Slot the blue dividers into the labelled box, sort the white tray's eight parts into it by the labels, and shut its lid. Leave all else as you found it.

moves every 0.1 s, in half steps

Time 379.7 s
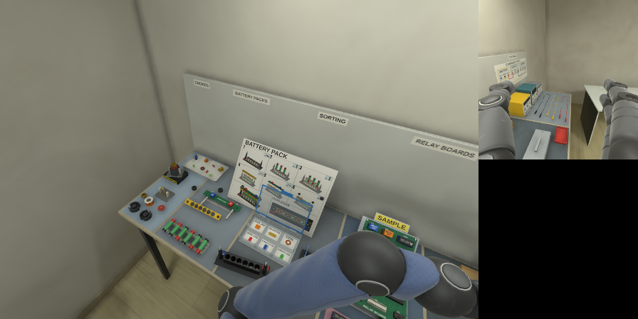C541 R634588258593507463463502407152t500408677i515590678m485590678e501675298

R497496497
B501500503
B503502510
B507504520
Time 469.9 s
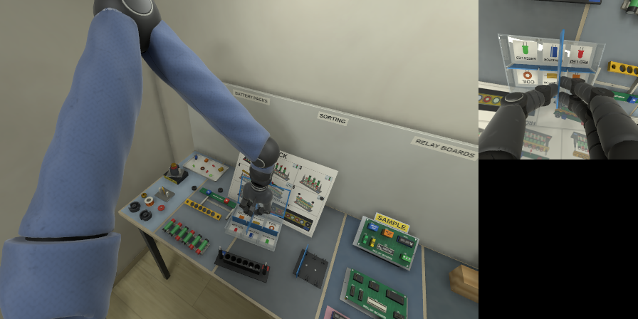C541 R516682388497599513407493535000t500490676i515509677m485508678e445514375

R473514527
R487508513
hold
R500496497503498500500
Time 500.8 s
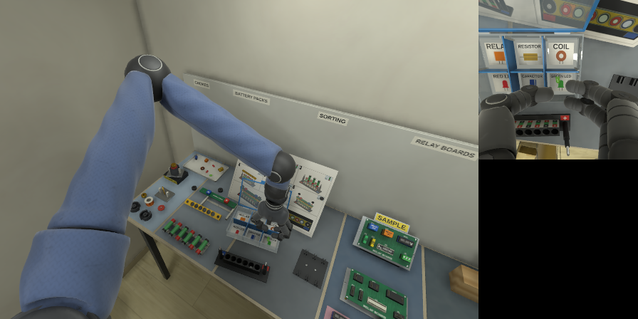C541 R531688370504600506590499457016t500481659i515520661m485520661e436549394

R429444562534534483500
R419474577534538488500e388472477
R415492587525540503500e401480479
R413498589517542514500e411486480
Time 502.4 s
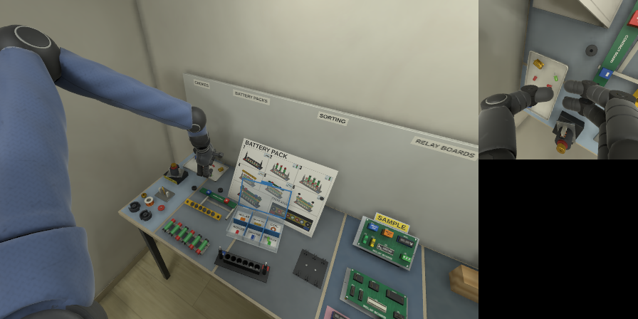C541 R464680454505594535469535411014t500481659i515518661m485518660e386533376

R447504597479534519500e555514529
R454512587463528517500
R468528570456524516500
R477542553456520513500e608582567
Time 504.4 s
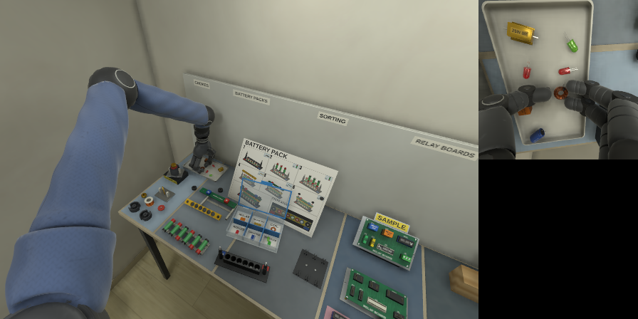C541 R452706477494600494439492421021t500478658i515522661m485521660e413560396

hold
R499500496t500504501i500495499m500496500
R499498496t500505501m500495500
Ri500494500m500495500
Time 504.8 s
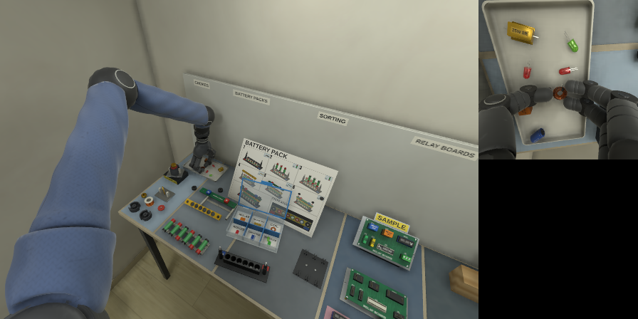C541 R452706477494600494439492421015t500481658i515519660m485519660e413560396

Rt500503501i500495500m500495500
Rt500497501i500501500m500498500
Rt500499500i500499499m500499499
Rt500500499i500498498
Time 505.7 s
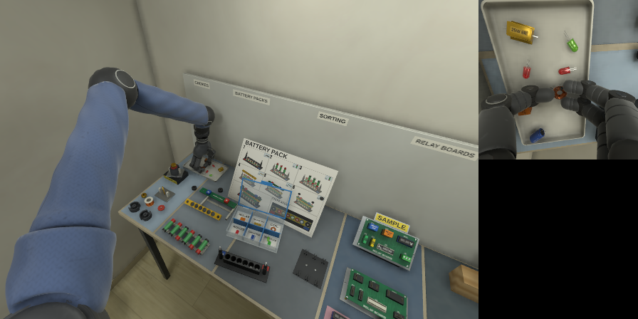C541 R452706477494600494439491421011t500483657i515516660m485515660e413560396

R499482496
R500472497
R500462497
R500456497
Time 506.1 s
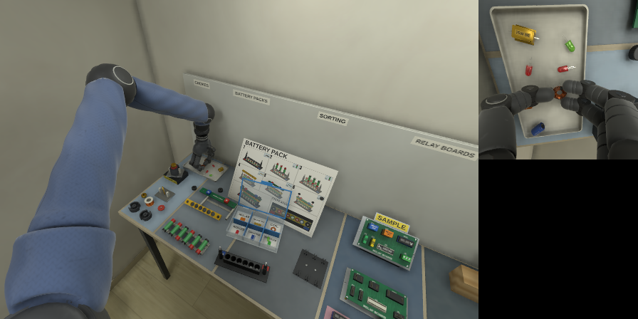C541 R452702477494600494439491421011t500482658i515516660m485515660e413556394

R500456497
R500470497
R500488497499500499500
R500498497
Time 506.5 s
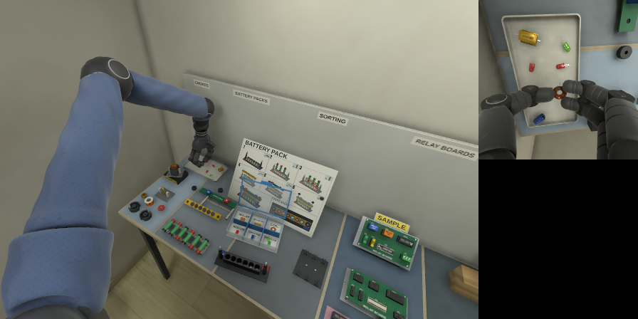C541 R452696477494600494439491421011t500482658i515516660m485515660e413552393

hold
hold
hold
R500466492510506498500
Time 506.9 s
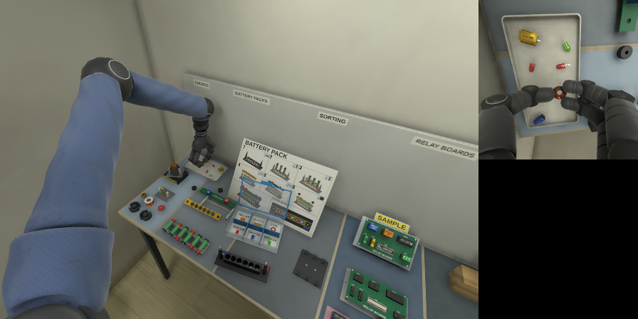C541 R452696477495600493439491421011t500482658i515516660m485515660e413553393

R503438483520510497500
R504428462534514494500
R512436445542516491500
R522450421545520491500
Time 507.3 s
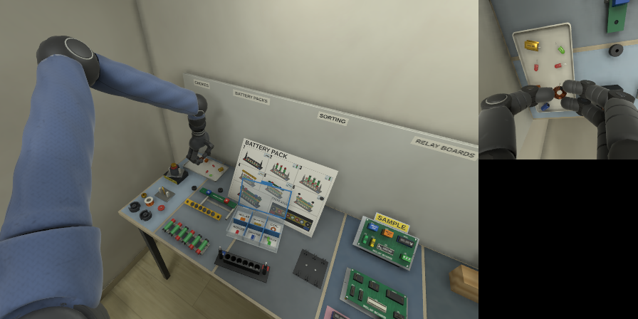C541 R453683471498599516431511428011t500482658i515516660m485515660e396537383

R533470398540524494500e437450450
R540486382525528500500e470460465
R541494378507530504500e497468480
R544498378499532507500e514472489
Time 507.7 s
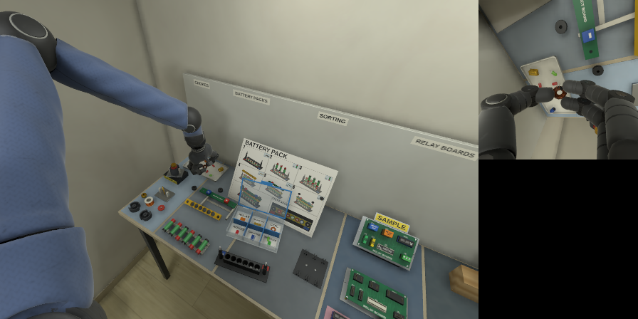C541 R460679451504593536420525445011t500482658i515516660m485515660e388525373

R547498378494534509500e525474494
R555498381494536509500e537478500
R562496388496536507500e547482504
R575498394496538507500
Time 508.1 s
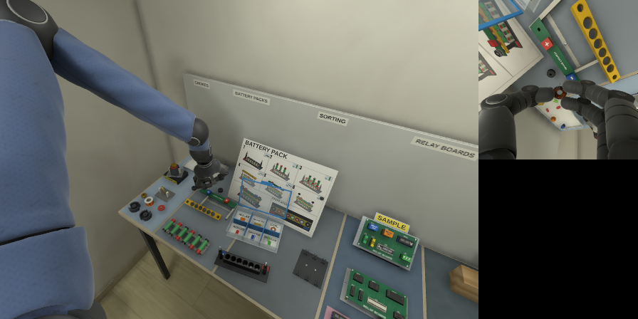C541 R474679422507594532406518469011t500482658i515516660m485515660e395518371

R585498401496538507500
R594498413497538506500e577498519
R601498420499538504500e584500520
R607498428500536503500e588506522
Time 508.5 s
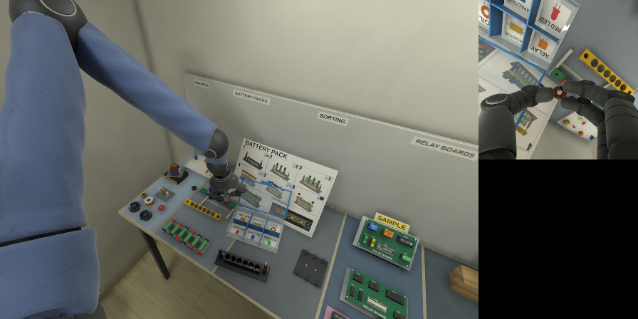C541 R494680403511595529401513497011t500482658i515516660m485515660e411516374

R612496436500534503500
R614498441497534503500
R615498445494532506500
R614510449482528513500e615526520
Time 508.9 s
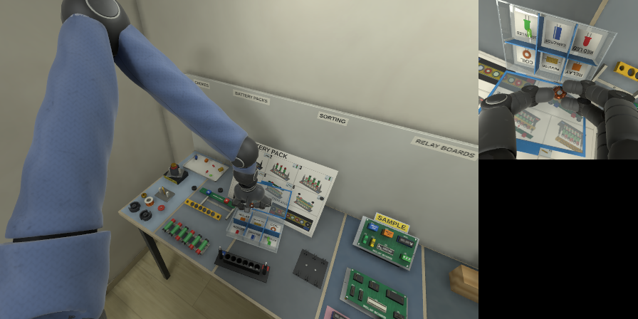C541 R516680392515596525402510519011t500482658i515516660m485515660e431518378

R607530454468526524500e633542521
R582552465468522524500e623558525
R549570478478516517500e598564526
R517564491489510509500e564554520
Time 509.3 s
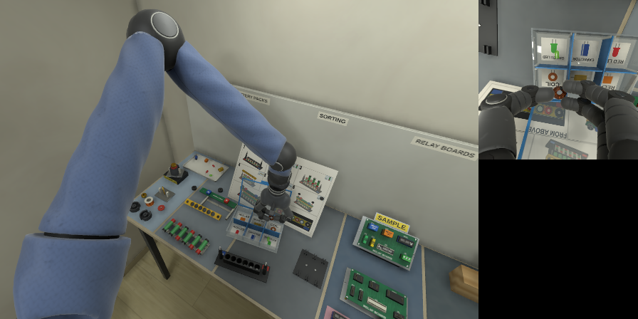C541 R537691383501600502407500536011t500482658i515516660m485515660e456527382

R503550494e537542517
R497528497
hold
hold
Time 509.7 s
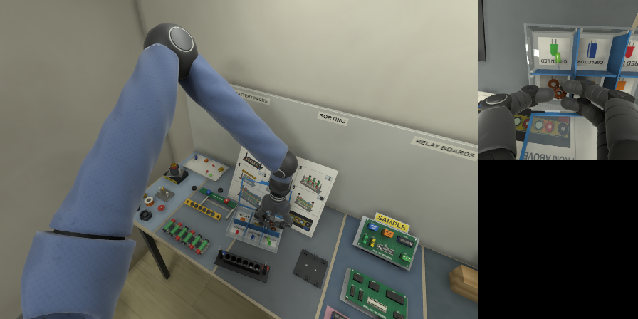C541 R537699383500600500408500538011t500482658i515516660m485515660e460532384

hold
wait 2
R500500500
hold
Rt500503499i500499500
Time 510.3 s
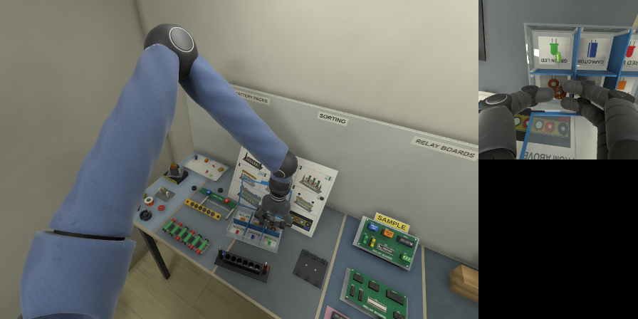C541 R537699383500600500408500538011t500482658i515516660m485515660e461532384

hold
hold
R504494499500496500500
R510490498500492500500
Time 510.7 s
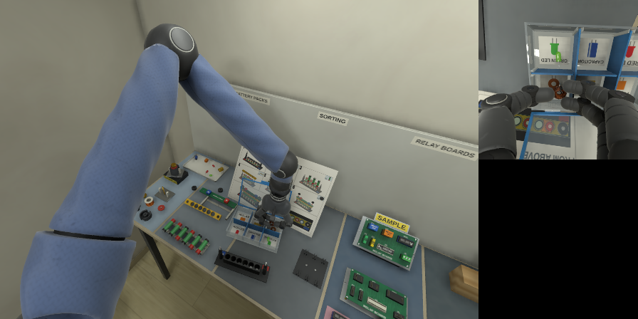C541 R537698383500600500407499537011t500483658i515516660m485515660e461532384

hold
R503496497
hold
R500498497
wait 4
R501496496
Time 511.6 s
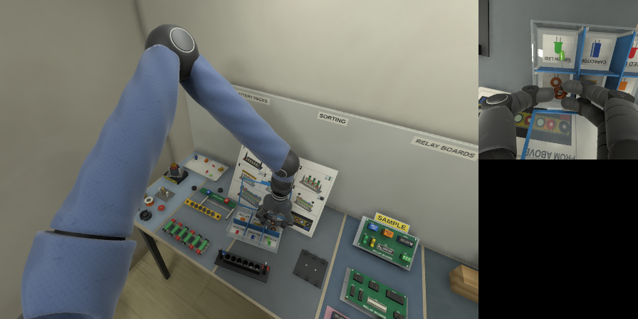C541 R538698383500600500406500535010t500483658i515516660m485516660e461533384

hold
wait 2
Rt500501499m500499499
Rt500501500i500499500m500499500
Rt500498500i500502500m500502500
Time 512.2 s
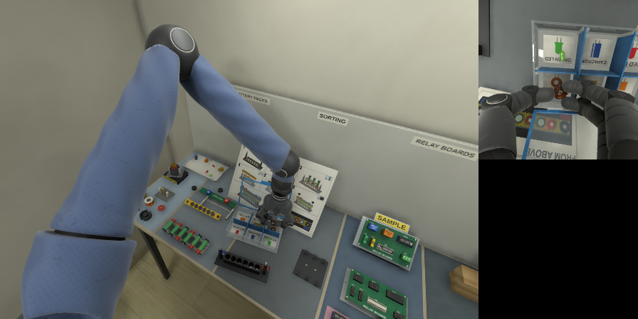C541 R539698383500600500406500535011t500483658i515516661m485516660e461533384

Rt500497500i500503500m500503500
Rt500496500i500504500m500504500
Rm500504500
hold
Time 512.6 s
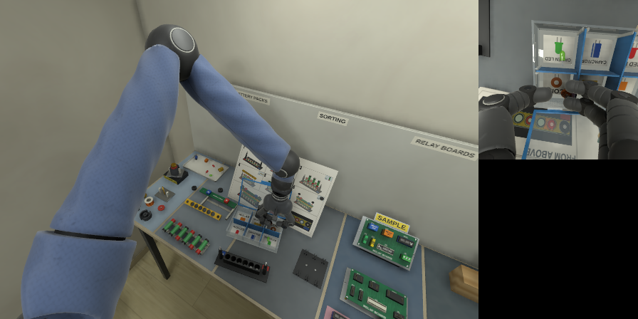C541 R539698383500600500406500535018t500479658i515520661m485520660e461533384

hold
R500482497t500499501
R500452497
R483428503508498494500
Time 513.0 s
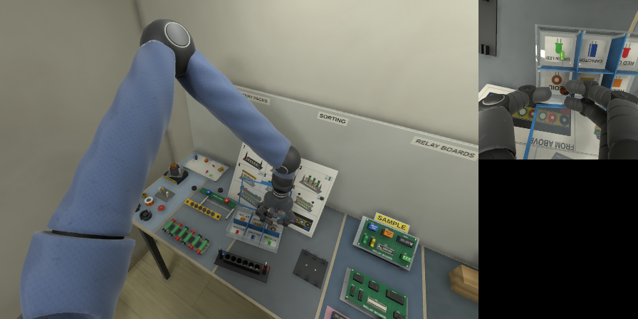C541 R539692383500600501406500535020t500478659i515520661m485521660e459530383

R453416513522496483500
R421428524531496477500
R396458532532496478500
R386484540525496486500e398476484
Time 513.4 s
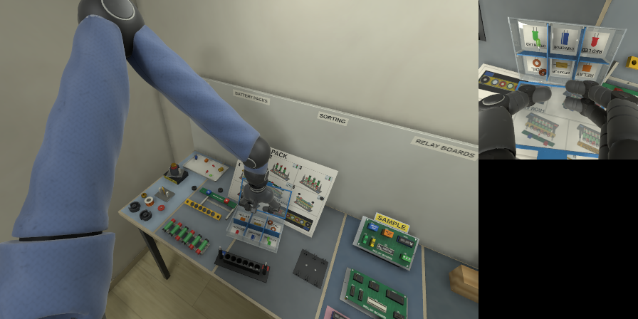C541 R520680390514596523406507533021t500478659i515520661m485521660e436518378

R386496545516494496500e412486487
R389498551506494503500e421490487
R390498555503494506500
R393496561503492506500
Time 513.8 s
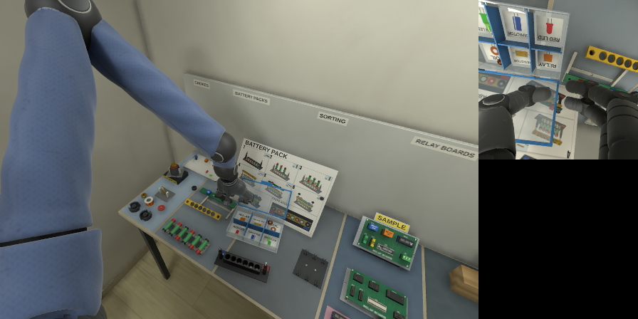C541 R496680402513595528404504529021t500478659i515520661m485521660e416514374

R400496570503492506500
R409496582503492506500e449506492
R422496591504494504500e462508496
R432496598504494504500e470514502
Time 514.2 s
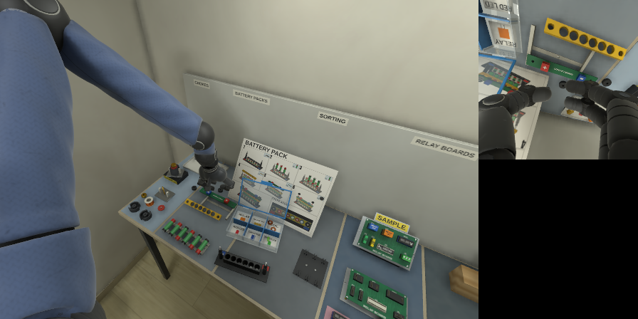C541 R477680421508595530403501524021t500478659i515520661m485521660e402515371

R442496605506492503500e477522509
R449496612507492501500e486526514
R456496614507494501500
R462498616497494506500
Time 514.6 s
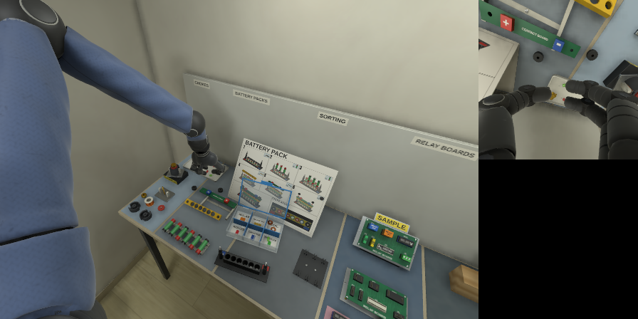C541 R465680445506594533402499519021t500478659i515520661m485521660e397519372

R466502618482494510500
R470518608469494515500
R477540587461494517500
R487552560465494516500
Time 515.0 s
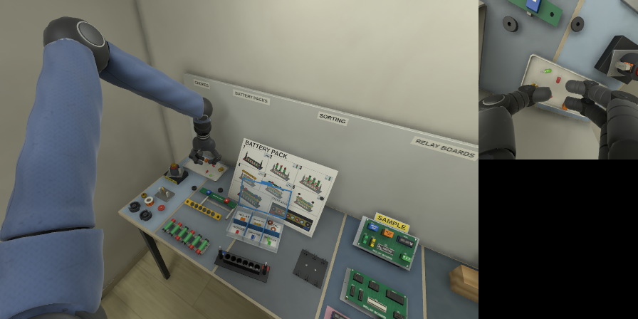C541 R459687467495600509401494516021t500478659i515520661m485521660e410530383

R496554530479496510500
R497538509492498506500
hold
hold
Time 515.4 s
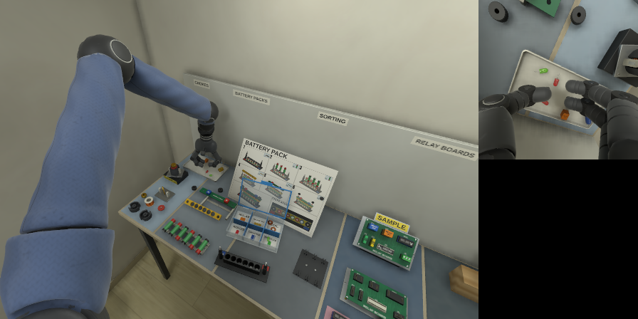C541 R458694469492600501401491515021t500478659i515520661m485521660e419539389

R500496494
hold
hold
hold
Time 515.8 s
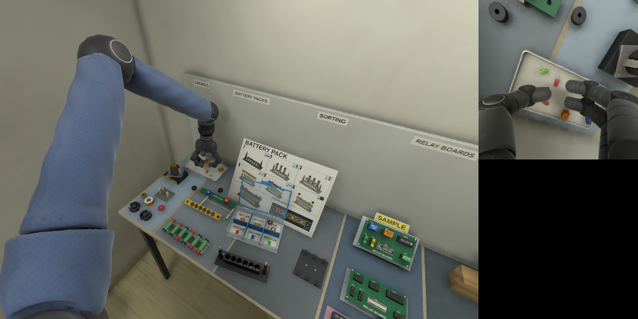C541 R458694469491600502402491515021t500478659i515520661m485521660e419539389

R500498497
hold
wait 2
R500516497499500501500t500501499i500499499m500499499
R500536497499498501500t500503499i500497499m500498499
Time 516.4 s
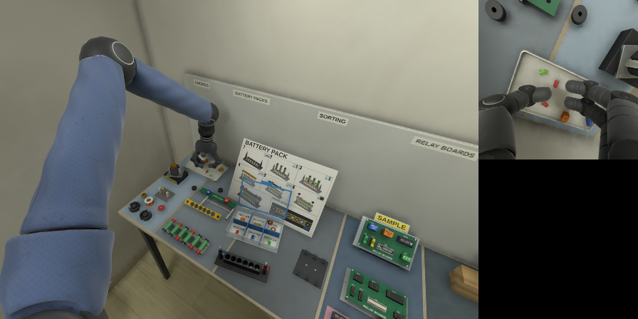C541 R458697469491600501402491515020t500478658i515520660m485521660e420540390

R503542497t500501500i500499500m500499500
R501534499t500502499i500498499m500498499
R499528496t500502499i500498499m500498499
R500522494
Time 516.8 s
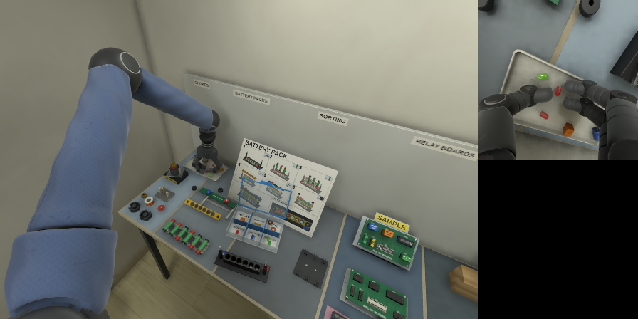C541 R458705469491600501401491514015t500481657i515518659m485519659e420547392

R501510496t500501501i500499501m500498501
Rt500500501i500500501m500500501
Rt500500501m500499501
Rt500501500i500499500m500499500
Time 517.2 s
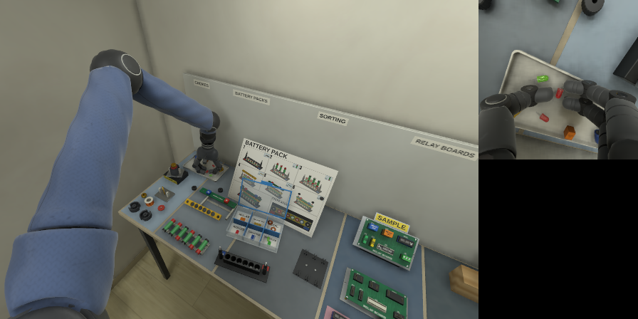C541 R458706469491600501401491514014t500481658i515517660m485518660e421548393

Rt500500501
hold
hold
R499496496
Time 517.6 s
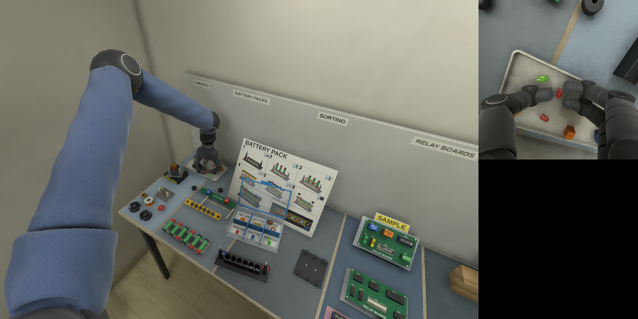C541 R458706469491600501401491514013t500482659i515516660m485517660e421548393

Ri500501500
hold
hold
hold
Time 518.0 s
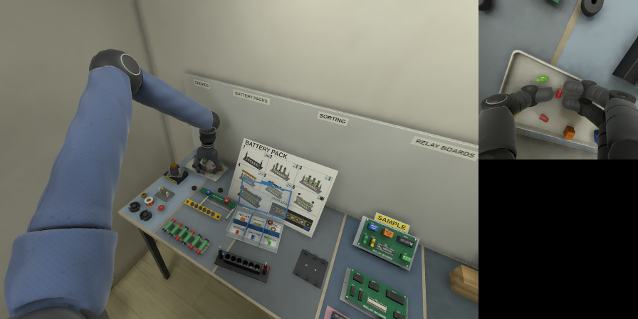C541 R458706469491600501401491514013t500482659i515517660m485517660e420548393

Rt500505500i500495500m500495500
hold
Rt500505500i500495500m500495500
Rt500504500i500495500m500495500
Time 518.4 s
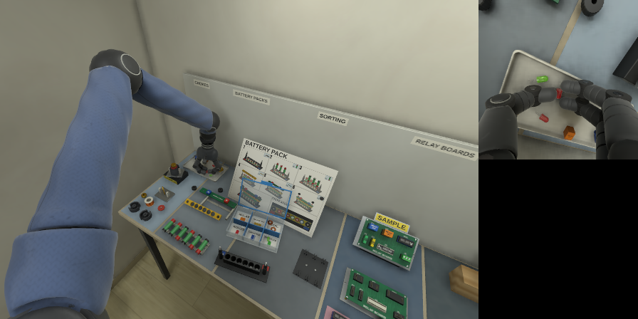C541 R458706469491600501401491514004t500486659i515513660m485512660e420548393

Rt500503500i500495500m500495500
Rt500499500i500499500m500499500
Rt500500498i500500499m500499498
Rt500502498i500500499m500498498
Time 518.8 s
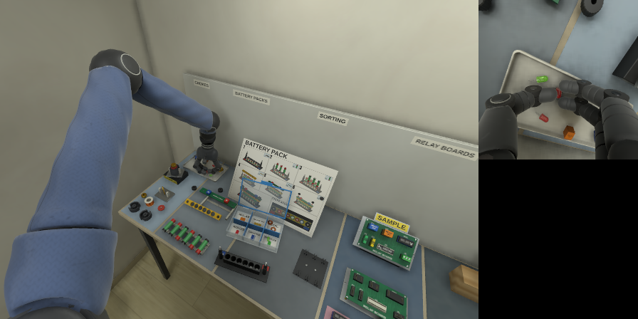C541 R458706469491600501401491514001t500487658i515510660m485511660e420548393

hold
Ri500498499
hold
Rt500501500
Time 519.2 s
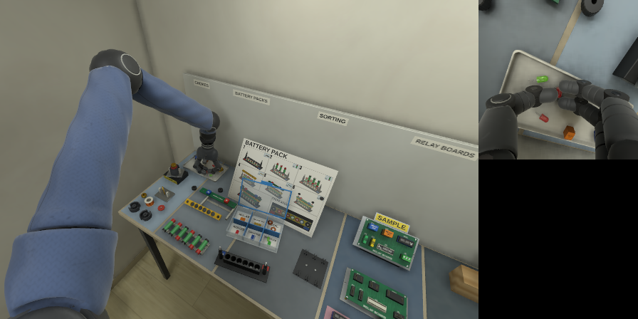C541 R458706469491600501401491514000t500488658i515510659m485511660e421548393

Ri500499500
R500492497
R500486497
R499476499
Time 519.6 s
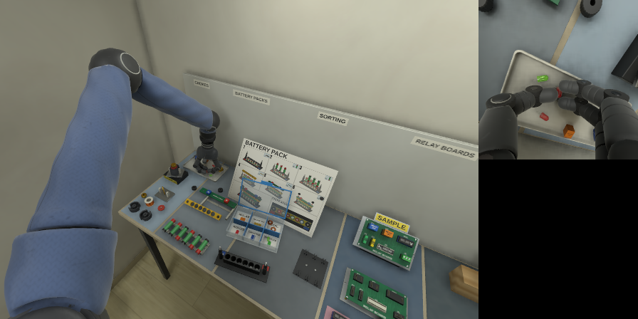C541 R458705469491600501401491514000t500488658i515510660m485511660e420547392

R499466499
R500458497
R500454497
R500464497
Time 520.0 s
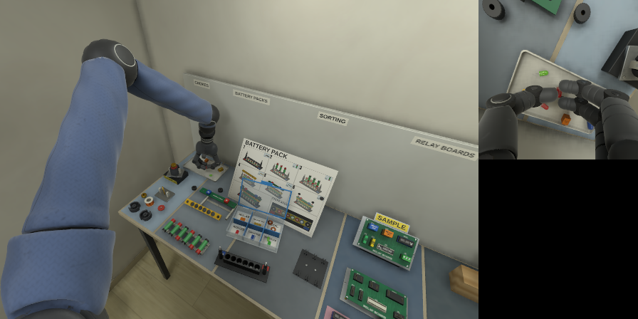C541 R458696469491600501401491514000t500488658i515510660m485511660e420542390

R500482497
hold
hold
hold
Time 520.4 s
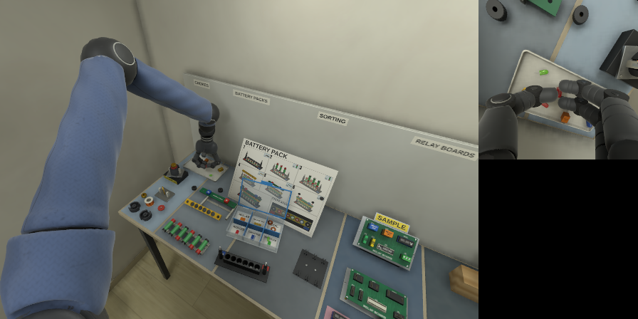C541 R458696469491600501401491514000t500488658i515510660m485511660e420541390

R501468493506502497500
R503442483514502494500
R508428460528504488500
R520432436538506484500i500498499m500498499
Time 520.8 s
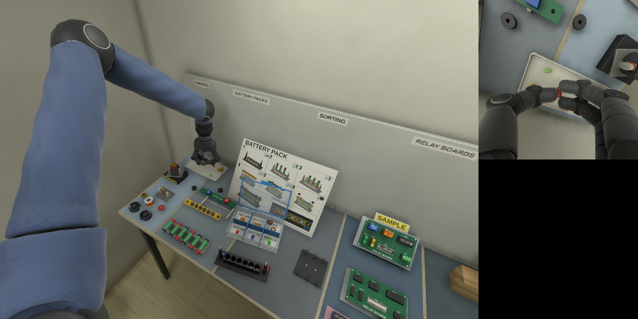C541 R460687466495599512401493515000t500488658i515510660m485511660e411531383

R534448413538506484500t500501500m500497499e426446450
R545472396531508485500e450464462
R551490393515508490500e479478479
R551498391503508494500i500498499m500497498e500486492
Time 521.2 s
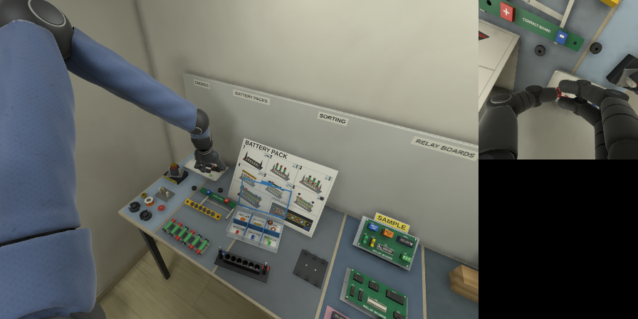C541 R470679443506594534402499520000t500488658i515510660m485510660e400520373

R550498392497508497500t500502500e513488496
R547496389493508499500e520488497
R548494388493508499500i500498499
R550494389496508499500
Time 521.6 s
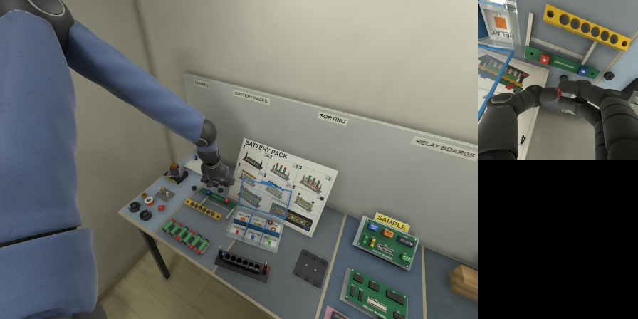C541 R480679423509595531403501525000t500488658i515510660m485510660e403515371

R550498389496508499500
R548498391493508499500t500501500e540494505
R550498392486506503500
R551500393477506506500
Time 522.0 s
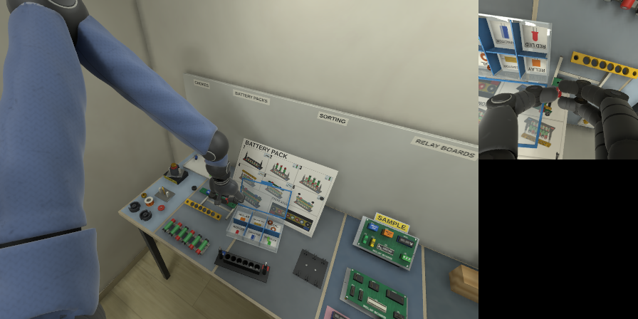C541 R492679396509597524405502531000t500488659i515509659m485510660e412512371

R548518402469506512500
R541538415463506515500t500502499e577536536
R530556443469504515500
R515564470480502509500
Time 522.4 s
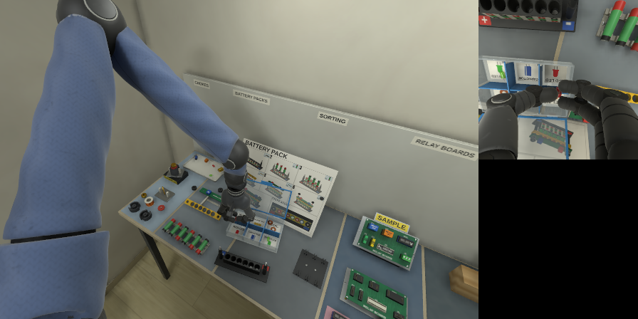C541 R500689381501600502406500534000t500488658i515509659m485510660e426518377

R504558487t500501500
R499542493497502500500
R499520496
R500506497500500500500i500499500
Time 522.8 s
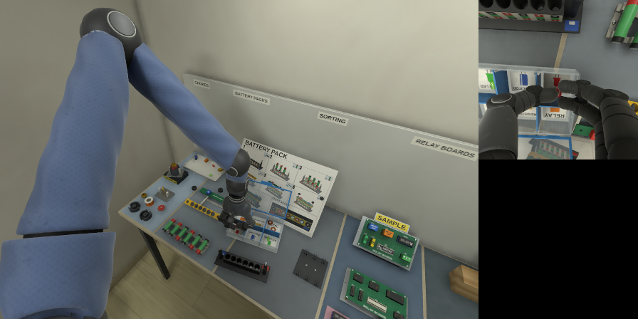C541 R500697380500600500406500535000t500488659i515509659m485510660e430525383

hold
hold
R501496499i500499499
hold
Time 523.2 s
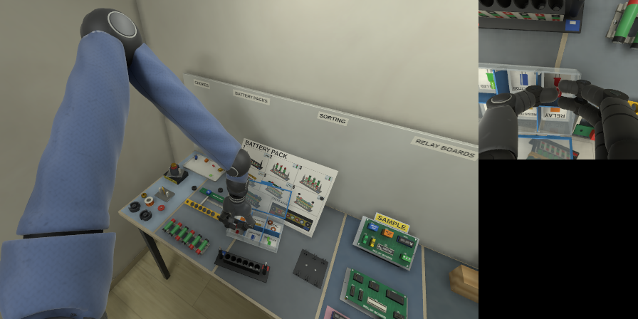C541 R500697380500600499406500534000t500488659i515509660m485510660e430526383

R501496499
hold
hold
Ri500499500
Rt500501500m500499499
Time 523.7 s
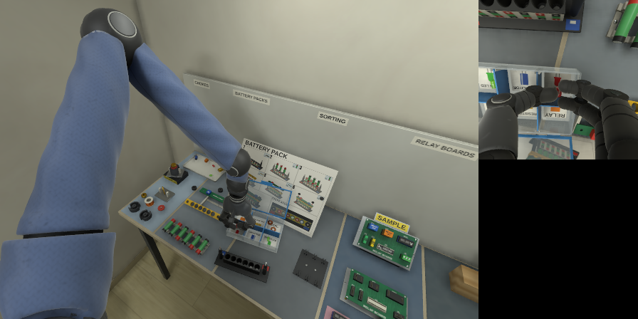C541 R500697380500600499406500534000t500488659i515509660m485510660e430526383

Rt500499500i500501500m500501500
Rt500498500i500502500m500502500
Rt500496500i500504500m500504500
Rt500495500i500505500m500505500
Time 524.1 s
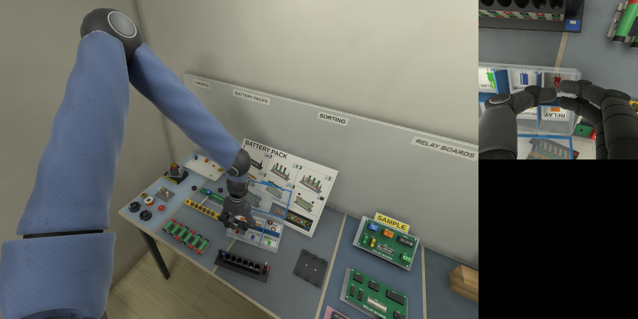C541 R500697380500600499406500534005t500485659i515512660m485513660e430526383

Rt500495500i500506500m500505500
hold
hold
hold
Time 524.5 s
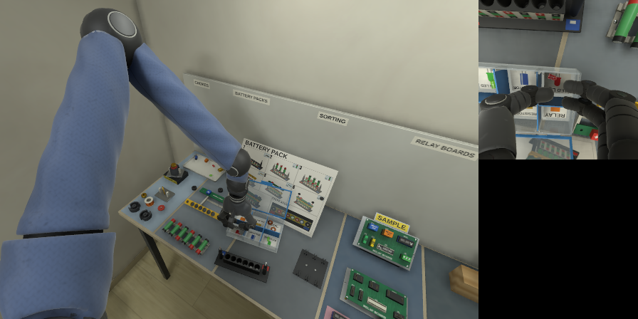C541 R500697380500600499406500534013t500481659i515517660m485517660e430526383

R500494497
R499470499
R499442501501498499500
R486420520514492491500e453448462
